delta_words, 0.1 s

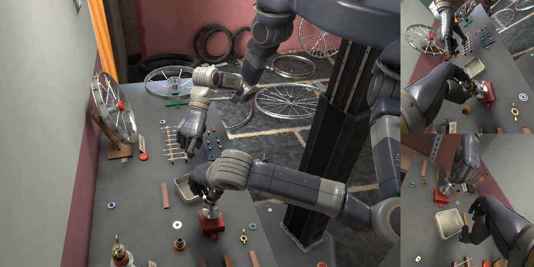R -17 661 691, -6 98 -17, -33 -18 -93, 21, tips 16 22 106, 17 72 108, 6 44 74, -10 40 66, -22 39 60. L 31 655 532, 0 100 0, 43 0 -90, 13, tips 15 -33 123, 21 -63 125, 4 -60 125, -13 -57 122, -28 -59 109. Base. Camera 1617, 0 64 77, 100 0 0

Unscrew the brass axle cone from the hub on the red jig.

R right 0 close 1i500500500m500500500r500500500l501500499 L right 1 away 1 ccw 9 close 13t504470486i499517493m501509496r500500500l500501500 B500500500
